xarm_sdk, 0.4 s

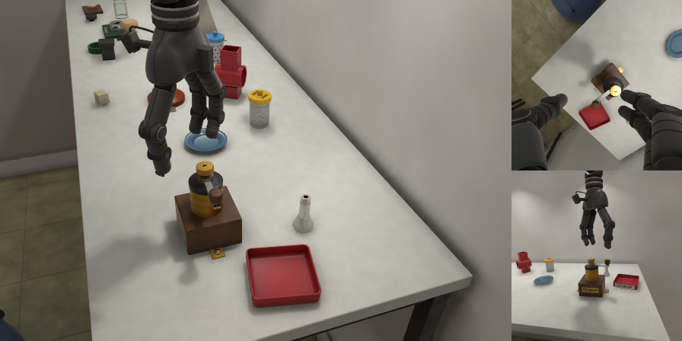R 640 -509 229, 0 0 -100, 84 54 0, 90, tips 0 -62 177, 15 50 178, -15 50 178. Base. Camera 408 -1071 618, 43 68 -59, 85 -53 2
arm.set_servo_cartesian([640.2, -508.6, 229.0, -179.8, 0.1, 122.7])
arm.set_gripper_position(502)
arm.move_thumb(0.0, -62.2, 176.7)
arm.move_index(15.2, 50.3, 178.0)
arm.move_middle(-15.2, 50.0, 178.0)
base.move(0.0, 0.0, 0.0)

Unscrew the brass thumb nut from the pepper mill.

arm.set_servo_cartesian([655.9, -498.4, 217.4, -179.9, -0.2, 98.9])
arm.set_gripper_position(323)
arm.move_thumb(0.0, -47.2, 176.7)
arm.move_index(15.2, 31.2, 178.1)
arm.move_middle(-15.2, 30.9, 178.1)
base.move(0.2, 0.1, 0.0)
